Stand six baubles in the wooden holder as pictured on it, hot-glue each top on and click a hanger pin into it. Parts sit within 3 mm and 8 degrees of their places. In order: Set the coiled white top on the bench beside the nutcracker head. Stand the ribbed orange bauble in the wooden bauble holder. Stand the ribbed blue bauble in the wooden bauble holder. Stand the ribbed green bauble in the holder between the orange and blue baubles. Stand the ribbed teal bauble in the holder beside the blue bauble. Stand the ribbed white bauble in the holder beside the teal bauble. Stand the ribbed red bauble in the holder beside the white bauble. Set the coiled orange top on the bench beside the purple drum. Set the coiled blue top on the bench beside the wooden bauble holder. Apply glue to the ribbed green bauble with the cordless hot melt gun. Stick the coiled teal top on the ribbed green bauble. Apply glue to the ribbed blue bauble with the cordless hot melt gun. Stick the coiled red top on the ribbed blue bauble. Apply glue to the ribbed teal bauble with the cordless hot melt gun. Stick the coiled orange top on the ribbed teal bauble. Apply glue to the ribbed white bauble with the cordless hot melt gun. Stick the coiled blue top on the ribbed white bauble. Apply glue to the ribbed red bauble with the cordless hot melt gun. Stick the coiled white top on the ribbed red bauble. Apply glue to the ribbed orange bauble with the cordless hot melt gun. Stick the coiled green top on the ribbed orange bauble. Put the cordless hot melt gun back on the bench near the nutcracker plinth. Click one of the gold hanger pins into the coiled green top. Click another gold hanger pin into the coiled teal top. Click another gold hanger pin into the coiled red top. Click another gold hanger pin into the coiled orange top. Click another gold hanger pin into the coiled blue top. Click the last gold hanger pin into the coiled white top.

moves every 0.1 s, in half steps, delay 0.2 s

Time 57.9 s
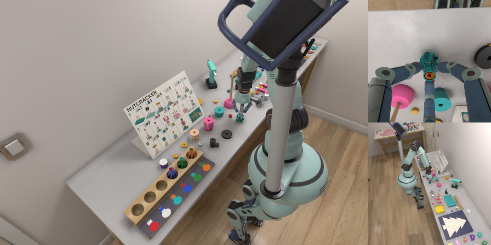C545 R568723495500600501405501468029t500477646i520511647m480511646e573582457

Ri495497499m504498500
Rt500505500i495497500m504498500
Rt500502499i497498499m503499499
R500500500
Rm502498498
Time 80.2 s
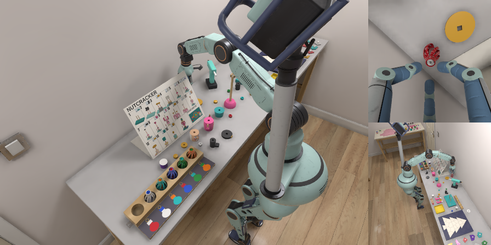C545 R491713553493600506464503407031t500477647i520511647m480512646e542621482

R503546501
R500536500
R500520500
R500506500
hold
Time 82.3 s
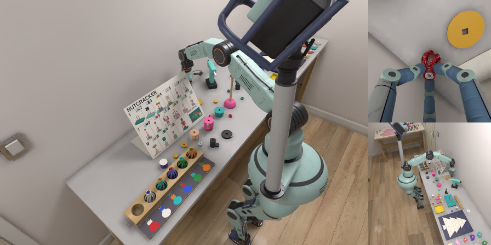C545 R491723553493600506464503407017t500484647i514508647m485509647e541626484

R586428488500508500500
R590422474500510500500
R582416458500510500500
R566414440499510498500
R548416422499510498500
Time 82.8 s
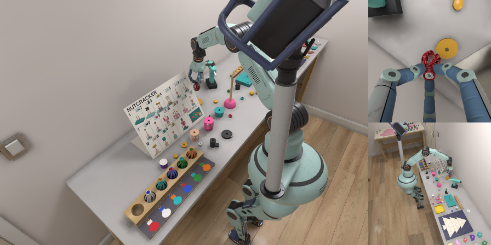C545 R511704550492599508457503410017t500484647i514508647m485509646e552607478

R524422407499510498500
R505426394497510499500
R491436390497510499500
R480444387497510499500
R470450383497510499500
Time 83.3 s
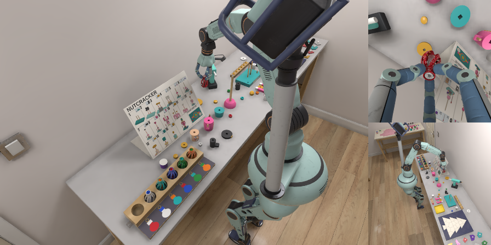C545 R519684530493599509450504414017t500484647i514508647m485509646e563585456

R462456385497510499500
R454464387497510499500
R448470385497510499500
R442474386497510499500
R439476385498510501500
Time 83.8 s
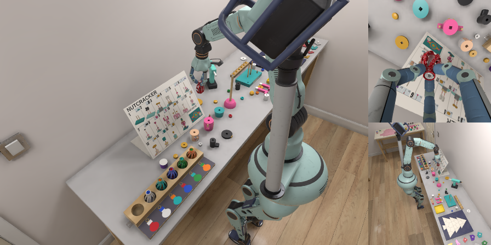C545 R510671496494599509441504419017t500484647i514508647m485508646e571575436

R438482388498510501500
R438484388498510501500
R438490388498508501500
R437498386498508501500
R437508386497510499500
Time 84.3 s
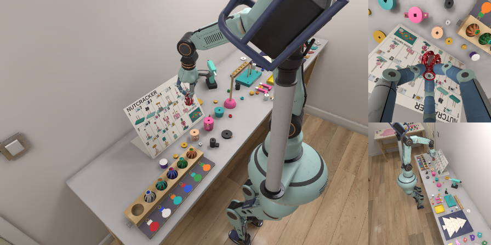C545 R495665465495599509433504425017t500484647i514508647m485508646e573573428

R436516384497510499500
R437524386498510501500
R439532390498510501500
R439538390498510501500
R440544391498510501500t500502499i498498499m502499499
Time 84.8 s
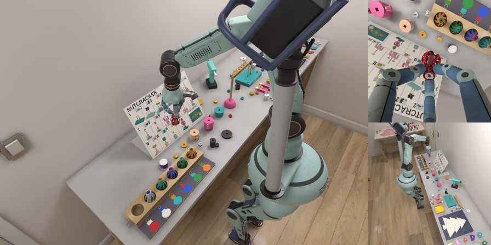C545 R479669435496599510427504432017t500484647i514508647m485508646e564575425

R441546393498510501500
R441546393498510501500
R443548392499510503500
R443548392499510503500
R442548390498510501500
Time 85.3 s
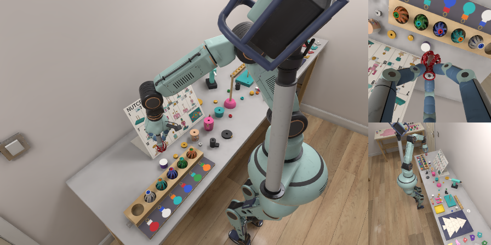C545 R464681406497599510421504439017t500484647i514508647m485508646e546583417

R442548395498510501500
R441548393498510501500
R445546396499508503500
R447544401499508503500
R454540414498508501500
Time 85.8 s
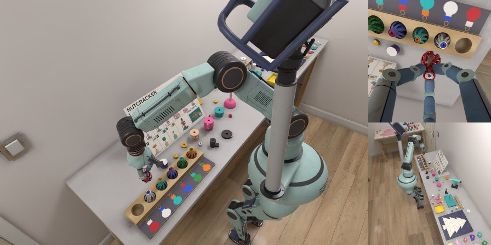C545 R450692380498600510416504446017t500484647i514508647m485508646e528598402

R464530433498506501500
R475522452499504503500
R487510475
hold
hold
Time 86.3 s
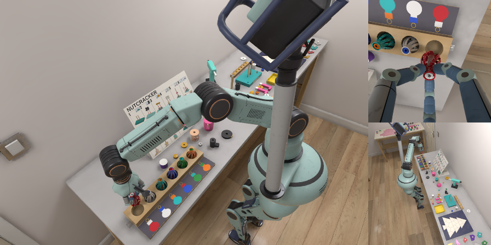C545 R440701359498600510412503452017t500484647i514508647m485508646e517615389

hold
R500528500
R500556500
R500570500
R500570500
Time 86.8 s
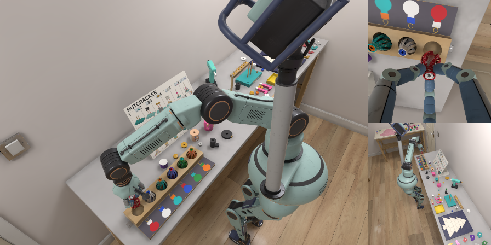C545 R439706358498600510412502452017t500484647i514508647m485508646e516617388

R500556500
R501538502
R501518502
hold
hold
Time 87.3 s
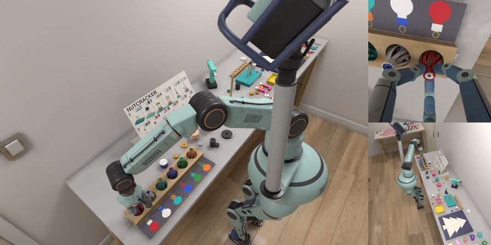C545 R439720358498600510412503452017t500484647i514508647m485508646e513623387

Ri498499499m501499499
Rt500501500i499500500m501500500
Rt500499500i501501500m499501500
Rt500496500i503501500m497502500
Rt500494500i505502500m495502500
Rt500494500i506503500m495503500
Rm497502500
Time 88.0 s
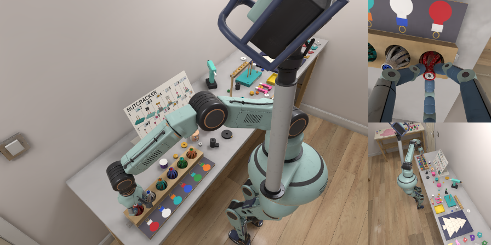C545 R439720358497600509412502452020t500482647i515509647m484509646e513623387

Rm499501500
hold
hold
R501466502
R506432508499502498500
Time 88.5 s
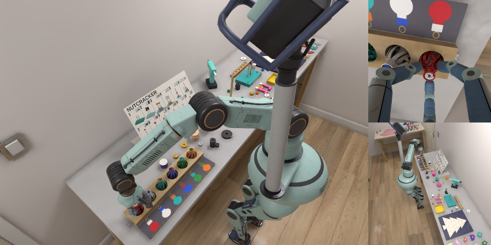C545 R439720358497600509412502452031t500477647i521511647m479512646e513623387

R529420535499504498500
R552428563500506500500
R573444586498506501500
R582466595499506498500
R587480600499508498500
